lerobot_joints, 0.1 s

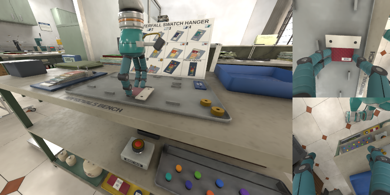R joints 116 94 -39 137 134 -107 -8, 286 -240 256, 0 -1 -100, 0 100 -1, 126, tips 0 -75 146, 12 74 147, -12 74 147. L joints 101 99 -80 141 -90 74 -93, 351 280 29, 0 0 -100, -93 -36 0, 53, tips 0 37 146, 12 -33 147, -12 -33 147. Torso joints 366. Base. Camera 161 61 137, 66 60 -45, 67 -74 0
{"right_j1.pos": 116.3, "right_j2.pos": 93.8, "right_j3.pos": -38.8, "right_j4.pos": 137.1, "right_j5.pos": 134.2, "right_j6.pos": -107.3, "right_j7.pos": -8.0, "right_grip.pos": 100, "right_thumb_x.pos": 0.0, "right_thumb_y.pos": -74.9, "right_thumb_z.pos": 145.6, "right_index_x.pos": 11.5, "right_index_y.pos": 73.7, "right_index_z.pos": 146.7, "right_middle_x.pos": -11.5, "right_middle_y.pos": 73.7, "right_middle_z.pos": 146.7, "left_j1.pos": 101.3, "left_j2.pos": 98.5, "left_j3.pos": -80.4, "left_j4.pos": 140.7, "left_j5.pos": -89.9, "left_j6.pos": 74.0, "left_j7.pos": -92.9, "left_grip.pos": 42, "left_thumb_x.pos": 0.0, "left_thumb_y.pos": 37.1, "left_thumb_z.pos": 145.6, "left_index_x.pos": 11.5, "left_index_y.pos": -32.8, "left_index_z.pos": 146.7, "left_middle_x.pos": -11.5, "left_middle_y.pos": -32.8, "left_middle_z.pos": 146.7, "t1.pos": 366.0, "forward.pos": 0.0, "left.pos": 0.0, "turn_left.pos": 0.0}

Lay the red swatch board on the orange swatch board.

{"right_j1.pos": 116.3, "right_j2.pos": 93.8, "right_j3.pos": -38.8, "right_j4.pos": 137.1, "right_j5.pos": 134.2, "right_j6.pos": -107.3, "right_j7.pos": -8.1, "right_grip.pos": 100, "right_thumb_x.pos": 0.0, "right_thumb_y.pos": -74.9, "right_thumb_z.pos": 145.6, "right_index_x.pos": 11.5, "right_index_y.pos": 73.6, "right_index_z.pos": 146.8, "right_middle_x.pos": -11.5, "right_middle_y.pos": 73.6, "right_middle_z.pos": 146.8, "left_j1.pos": 101.3, "left_j2.pos": 98.5, "left_j3.pos": -80.4, "left_j4.pos": 140.7, "left_j5.pos": -89.9, "left_j6.pos": 74.0, "left_j7.pos": -92.9, "left_grip.pos": 38, "left_thumb_x.pos": 0.0, "left_thumb_y.pos": 36.8, "left_thumb_z.pos": 145.6, "left_index_x.pos": 11.5, "left_index_y.pos": -27.9, "left_index_z.pos": 146.7, "left_middle_x.pos": -11.5, "left_middle_y.pos": -27.9, "left_middle_z.pos": 146.7, "t1.pos": 366.0, "forward.pos": 0.0, "left.pos": 0.0, "turn_left.pos": 0.0}
